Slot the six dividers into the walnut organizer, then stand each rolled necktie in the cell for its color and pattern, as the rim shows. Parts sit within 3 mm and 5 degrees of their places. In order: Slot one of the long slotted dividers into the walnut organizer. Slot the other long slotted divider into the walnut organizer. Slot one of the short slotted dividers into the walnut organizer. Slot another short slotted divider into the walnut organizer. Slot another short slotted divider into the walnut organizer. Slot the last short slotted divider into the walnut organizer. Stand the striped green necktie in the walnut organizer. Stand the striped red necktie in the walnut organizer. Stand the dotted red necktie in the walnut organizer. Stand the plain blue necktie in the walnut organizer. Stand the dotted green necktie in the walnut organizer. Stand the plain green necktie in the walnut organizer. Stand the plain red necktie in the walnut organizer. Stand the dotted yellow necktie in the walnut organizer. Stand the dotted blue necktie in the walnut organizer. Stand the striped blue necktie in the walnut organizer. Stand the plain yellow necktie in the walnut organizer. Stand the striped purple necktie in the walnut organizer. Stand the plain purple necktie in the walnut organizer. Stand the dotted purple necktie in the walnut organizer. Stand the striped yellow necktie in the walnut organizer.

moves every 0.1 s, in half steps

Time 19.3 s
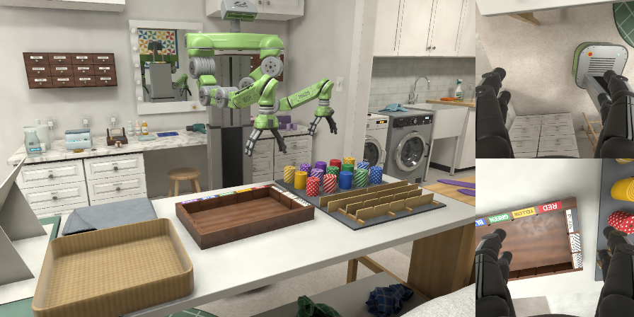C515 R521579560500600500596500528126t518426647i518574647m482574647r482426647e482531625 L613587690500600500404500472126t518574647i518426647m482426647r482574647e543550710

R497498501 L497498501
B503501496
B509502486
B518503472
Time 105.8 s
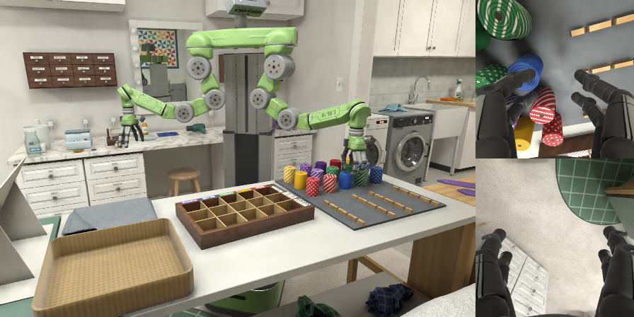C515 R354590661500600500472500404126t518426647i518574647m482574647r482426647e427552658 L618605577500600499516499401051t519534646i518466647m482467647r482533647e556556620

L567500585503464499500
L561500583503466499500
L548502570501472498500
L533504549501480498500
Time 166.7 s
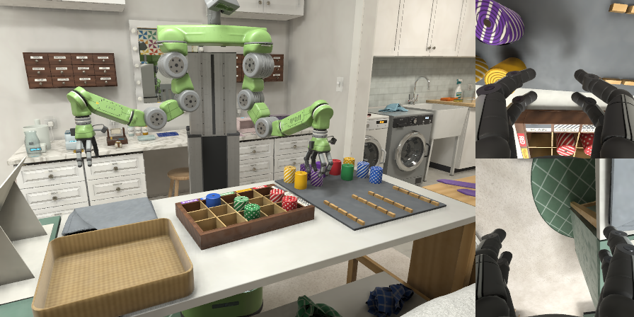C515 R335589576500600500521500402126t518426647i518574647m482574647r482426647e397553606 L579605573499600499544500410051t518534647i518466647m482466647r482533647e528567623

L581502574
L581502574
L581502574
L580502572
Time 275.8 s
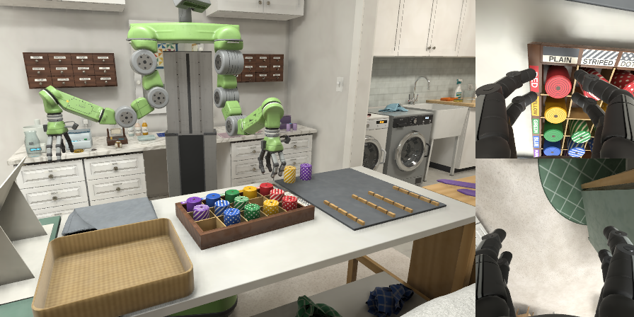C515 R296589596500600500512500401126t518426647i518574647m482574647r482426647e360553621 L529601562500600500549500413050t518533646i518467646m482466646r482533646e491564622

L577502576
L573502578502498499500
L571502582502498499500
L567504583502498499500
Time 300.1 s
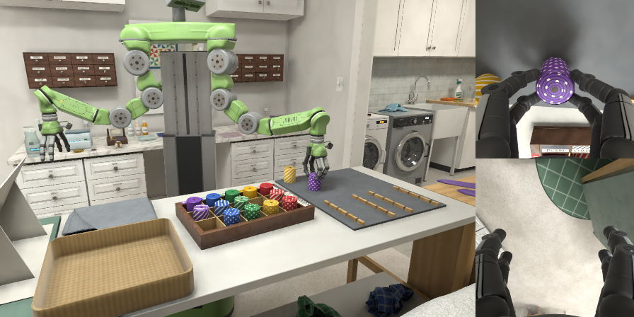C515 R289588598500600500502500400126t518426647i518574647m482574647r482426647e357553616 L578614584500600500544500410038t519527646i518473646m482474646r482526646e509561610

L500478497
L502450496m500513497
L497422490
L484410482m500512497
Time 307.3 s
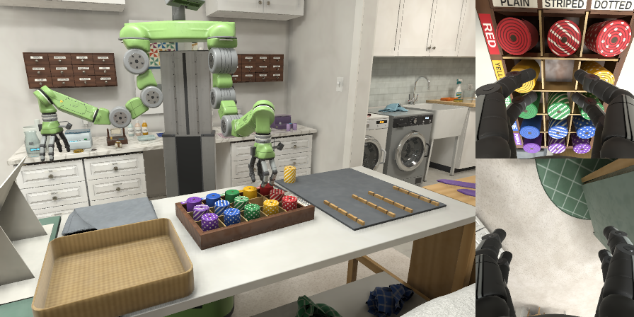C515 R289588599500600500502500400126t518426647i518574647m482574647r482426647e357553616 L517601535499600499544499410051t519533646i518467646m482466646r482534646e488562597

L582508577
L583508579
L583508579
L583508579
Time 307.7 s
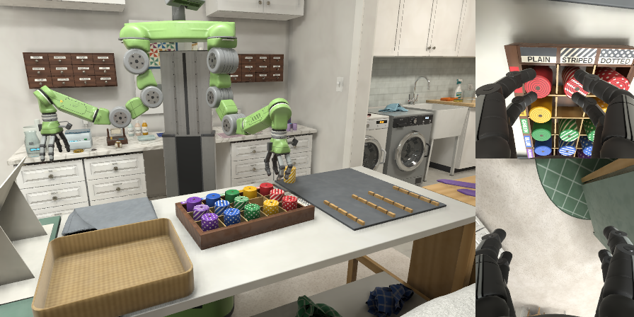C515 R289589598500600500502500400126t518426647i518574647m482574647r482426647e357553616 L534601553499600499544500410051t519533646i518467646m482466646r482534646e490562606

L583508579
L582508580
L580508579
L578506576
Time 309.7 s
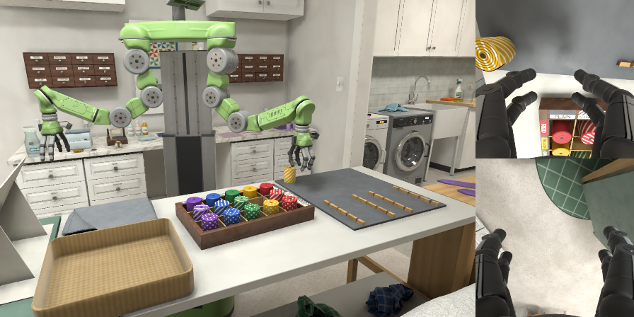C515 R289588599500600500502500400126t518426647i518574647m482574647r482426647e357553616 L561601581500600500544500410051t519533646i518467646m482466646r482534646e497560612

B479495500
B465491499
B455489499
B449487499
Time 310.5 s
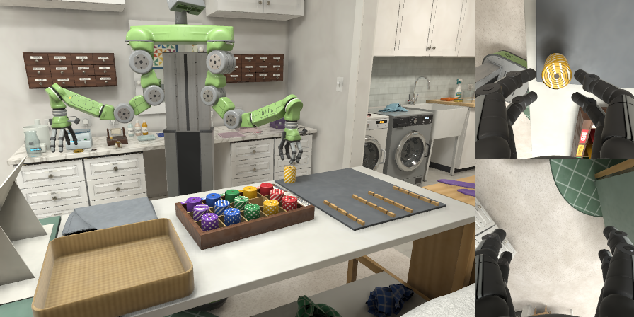C515 R282588631500600500502500400126t518426647i518574647m482574647r482426647e348553648 L555603612499600500544500410051t519533646i518467646m482466646r482534646e487560645

hold
hold
hold
hold
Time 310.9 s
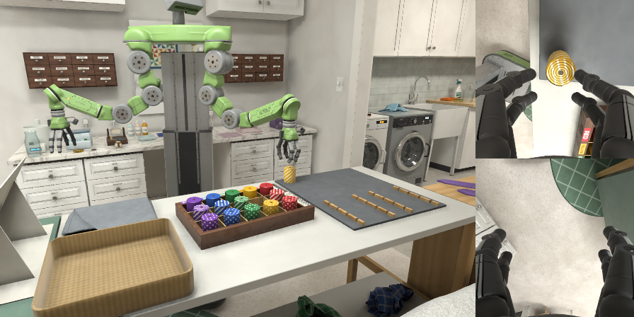C515 R281588631500600501502501400126t518426647i518574647m482574647r482426647e347553650 L553602613500600500544500410051t519533646i518467646m482466646r482534646e486560647

hold
hold
hold
hold
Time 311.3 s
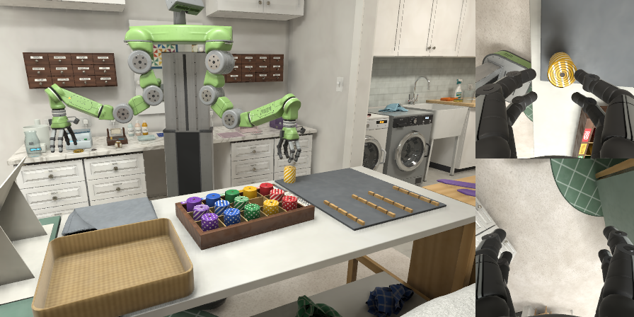C515 R281588633500600500502500400126t518426647i518574647m482574647r482426647e347553650 L553602614500600500544500410051t519533646i518467646m482466646r482534646e486560647

hold
hold
L507510486
R496504498 L511514480
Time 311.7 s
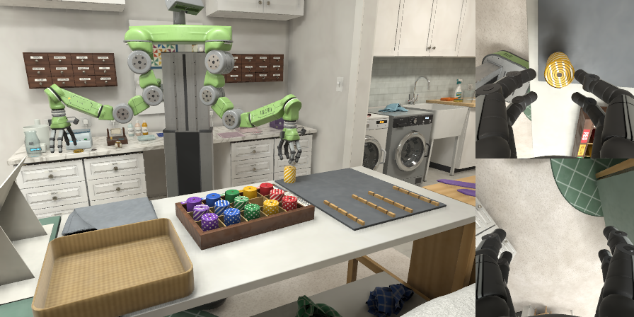C515 R281588632500600500502500400126t518426647i518574647m482574647r482426647e347553650 L554603612499600500544500410051t519533646i518467646m482466646r482534646e487560647

L507518484
L502518490
L498512494
hold
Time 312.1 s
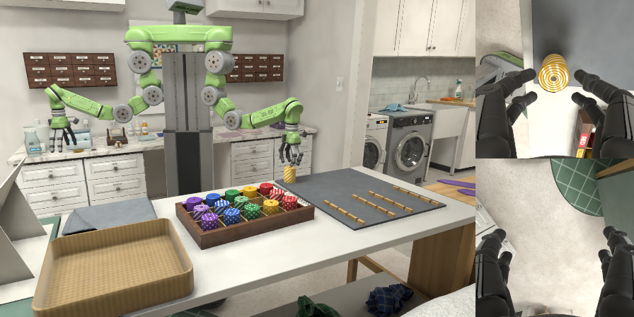C515 R281588632500600500502500400126t518426647i518574647m482574647r482426647e347553650 L555606611500600500544500410051t519533646i518467646m482466646r482534646e488561646

hold
hold
L499502498
hold
L494500500502498499500
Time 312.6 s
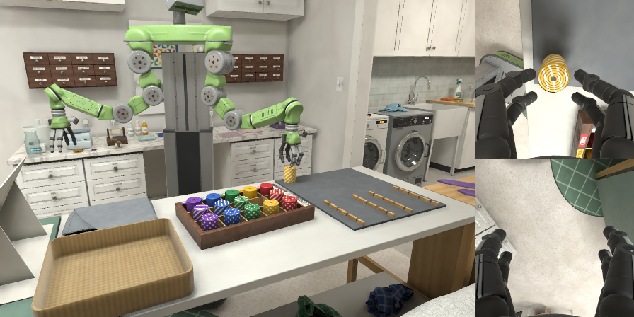C515 R281588632500600500502500400126t518426647i518574647m482574647r482426647e347553650 L555606611500600500544500410051t519533646i518467646m482466646r482534646e488561646

L494498500
L496500498500500500500
hold
hold
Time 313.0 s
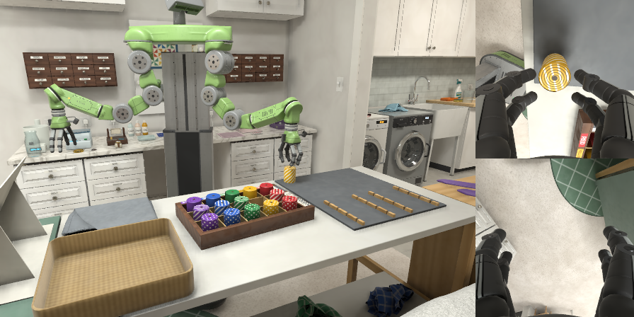C515 R281588632500600500502500400126t518426647i518574647m482574647r482426647e347553650 L555605611500600500544500410051t519533646i518467646m482466646r482534646e488561646

L499522498
L497540500
L497542500
L497532497
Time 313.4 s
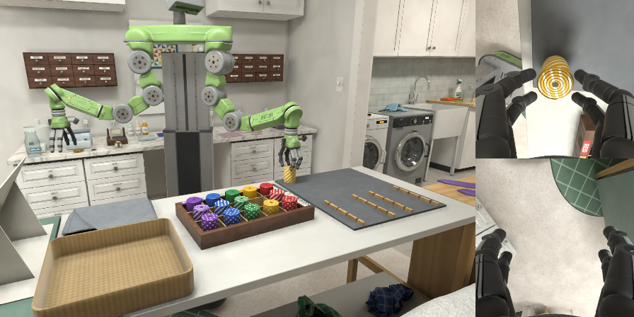C515 R281588632500600500502500400126t518426647i518574647m482574647r482426647e347553650 L555611611500600500544500410051t519533646i518467646m482466646r482534646e487563646

L497518497
hold
hold
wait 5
Lt500496500i500504500m500505500r500495500
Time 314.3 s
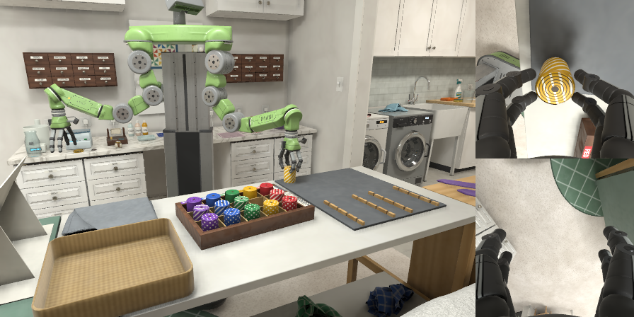C515 R281588632500600500502500400126t518426647i518574647m482574647r482426647e347553650 L555613611500600500544500410051t519533646i518467646m482466646r482534646e487564647

hold
Lt500496500i500504500r500495500
Lt500496500i500504500m500504500r500495500
Lt500496500i500504500m500504500r500495500
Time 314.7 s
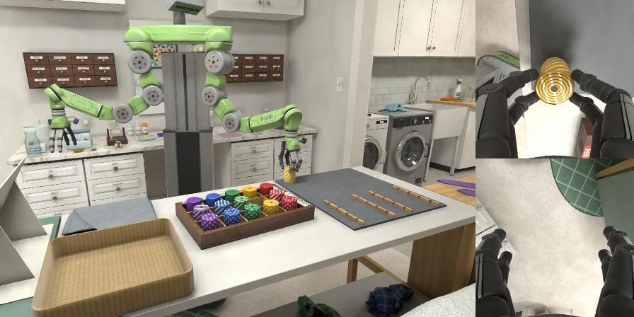C515 R281588632500600500502500400126t518426647i518574647m482574647r482426647e347553650 L555613611500600500544500410042t519529646i518471646m482471646r482528647e487564647

Lt500499500i500499500m500504500r500500501
Lt500499500i500503500r500497499
Lt500495499i500509498m500508498r500491497
Lt500491497i500515496m500513496r500485495
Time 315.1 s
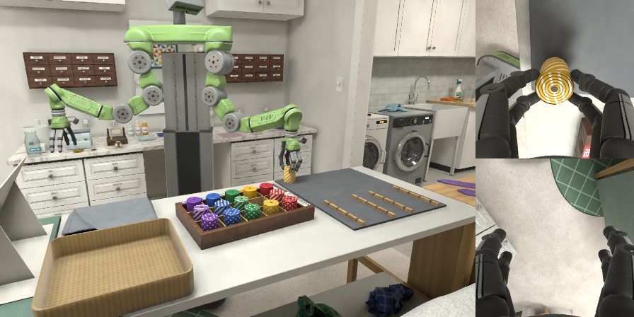C515 R281588632500600500502500400126t518426647i518574647m482574647r482426647e347553650 L555613611500600500544500410039t519527646i518472646m482473646r482527646e487564647

Lt500491497m500513496
L497488497
L497464497
L495436494r500488497
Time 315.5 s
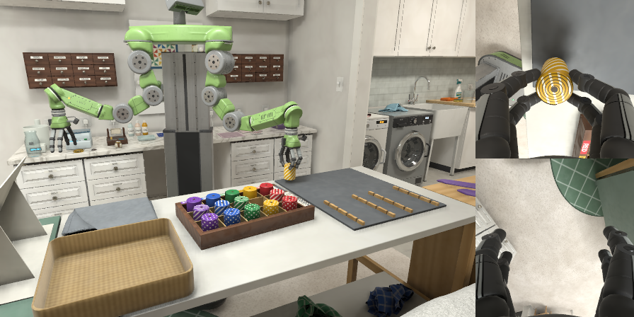C515 R281588632500600500502500400126t518426647i518574647m482574647r482426647e347553650 L555608611500600500544500410036t519526645i518474646m482475646r482525646e487563646

L494414490i500512497
L484416469
L466436439
L455464414
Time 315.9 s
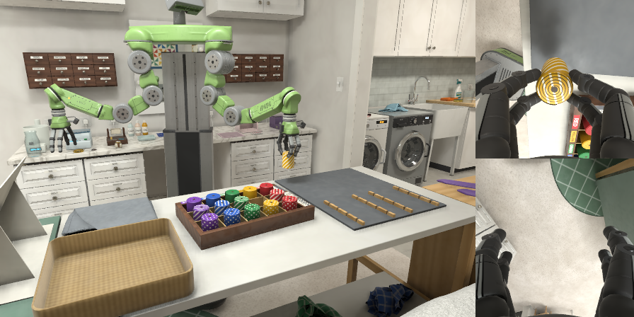C515 R281588632500600500502500400126t518426647i518574647m482574647r482426647e347553650 L550593603500600500544500410036t519526645i518474646m482475646r482525646e489556643

L451486403
L449498401
L449502401
L449502401
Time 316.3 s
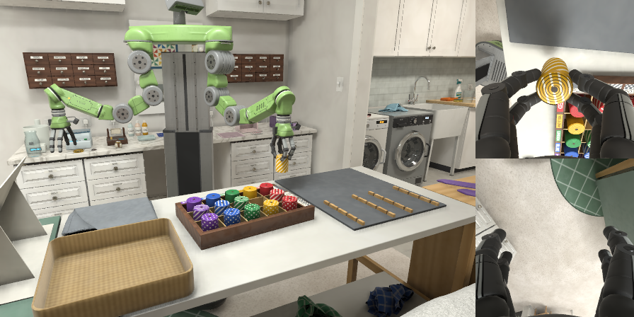C515 R281588632500600500502500400126t518426647i518574647m482574647r482426647e347553650 L540592582500600501544501410036t519526645i518474646m482475646r482525646e489554635

L448502402
L448500402
L449502401
L449502401
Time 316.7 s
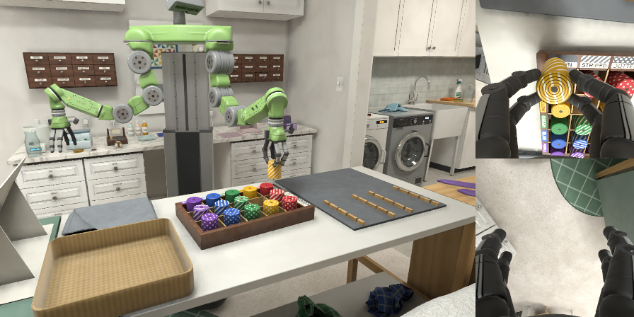C515 R281588632500600500502500400126t518426647i518574647m482574647r482426647e347553650 L529592562500600501544501410036t519526645i518474646m482475646r482525646e490554623

L449502401
L449502401
L449502401
L452506404
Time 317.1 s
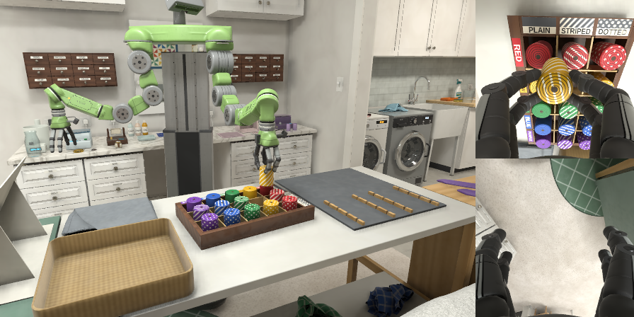C515 R281588632500600500502500400126t518426647i518574647m482574647r482426647e347553650 L519592541500600501544501410036t519526645i518474646m482475646r482525646e489550609

L453512409
L463520426
L478524453
L492522478
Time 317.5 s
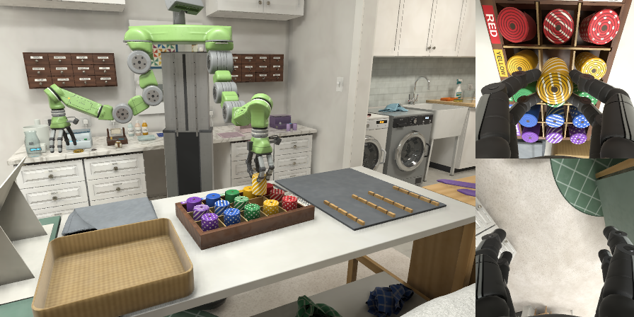C515 R281588632500600500502500400126t518426647i518574647m482574647r482426647e347553650 L512595529500600501544501410036t519526645i518474646m482475646r482525646e487545598

hold
L500506497
hold
L499504496
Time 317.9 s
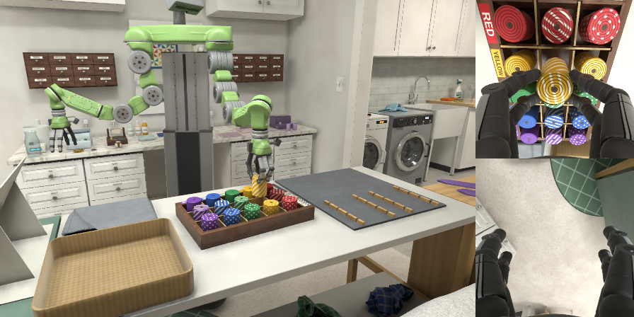C515 R281588632500600500502500400126t518426647i518574647m482574647r482426647e347553650 L512596529500600500544500410036t519526645i518474646m482475646r482525646e487546598

L500518494
L500542494
L502566496
L500578497
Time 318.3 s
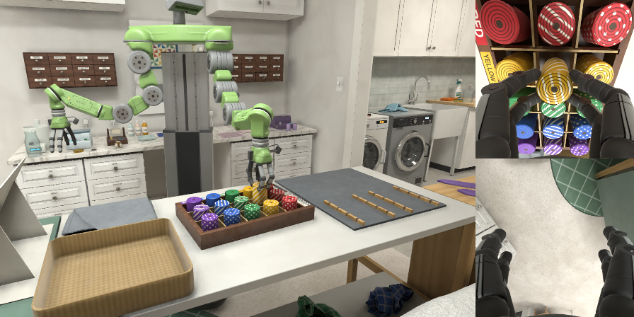C515 R281588632500600500502500400126t518426647i518574647m482574647r482426647e347553650 L513605528500600501544501410036t519526645i518474646m482475646r482525646e487547599

L500574497
L499552496
L499528496
L497514497499500498500
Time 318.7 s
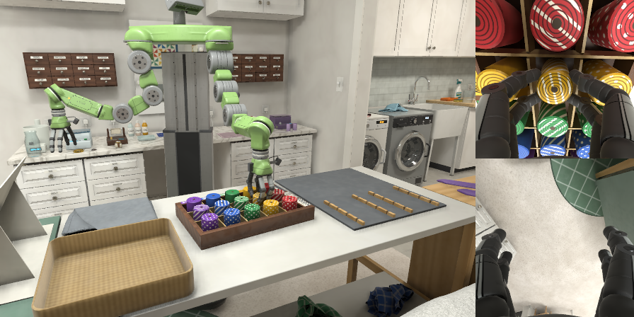C515 R281588632500600500502500400126t518426647i518574647m482574647r482426647e347553650 L513614528500600500544500410036t519526645i518474646m482475646r482525646e487549599

hold
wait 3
Lt500495499i500509498m500508498r500492498
Lt500498500i500503500m500503500r500497500
Lt500501500i500499500m500499500r500501500
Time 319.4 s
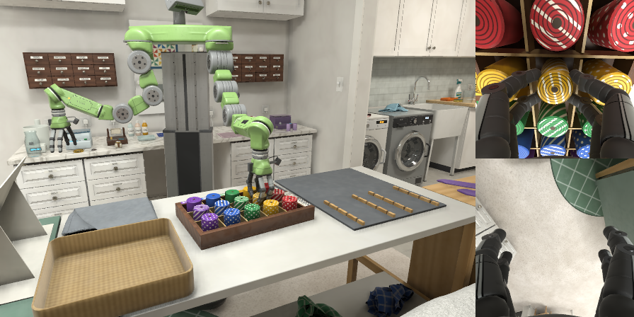C515 R281588632500600500502500400126t518426647i518574647m482574647r482426647e347553650 L513614528500600500544500410038t519527646i518473646m482474646r482526646e487549599

Lt500501500i500499500m500499500r500501500
Lt500502500i500498500m500498500r500501500
Lt500502500i500498500m500498500r500502500
Lt500504500i500496500m500496500r500503500
Lr500504500
Lt500501500i500498500
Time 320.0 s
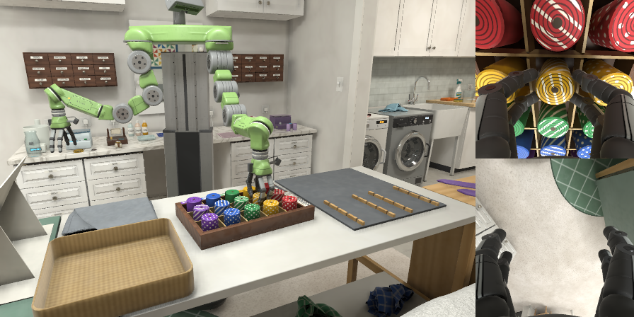C515 R281588632500600500502500400126t518426647i518574647m482574647r482426647e347553650 L513615528500600500544500410046t519531646i518469646m482470646r482530646e487549599

Lt500501500i500499500m500498500
L499498496i500499500m500498500r500502500
L499478496t500502501i500498501m500498501
L499452496
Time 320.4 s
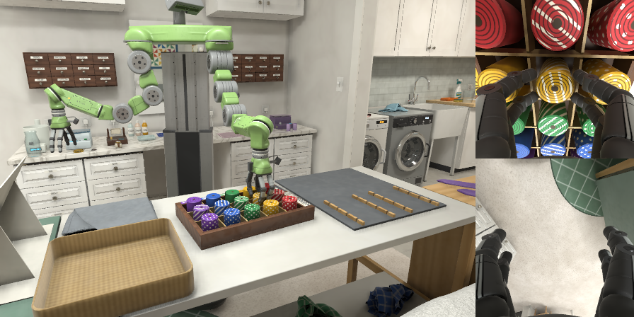C515 R281588632500600500502500400126t518426647i518574647m482574647r482426647e347553650 L513614528500600500544500410048t519532646i518468646m482468646r482532646e487549599

L500424497
L504406499
L510398502
L517396504r500501501
